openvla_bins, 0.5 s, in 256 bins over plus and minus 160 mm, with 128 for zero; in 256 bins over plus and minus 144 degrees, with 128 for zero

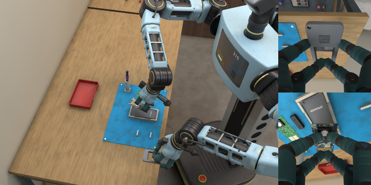R 17 44 1289, -27 45 85, -54 66 -52, 5, tips 18 -11 129, 19 11 129, -19 4 131, -19 -6 130. L 74 232 1116, -40 51 77, -19 77 -61, 41, tips 19 28 130, 19 -29 131, -19 -4 130, -19 5 130. Base. Camera 1135, 0 -62 -79

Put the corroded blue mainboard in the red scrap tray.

94 115 119 119 158 160 0 128 137 122 128 115 118 128 116 116 128 141 116 128 128 128 128 128 128 60 128 128 128 128 128 128 128 128 128 128 128 128 128 128 128
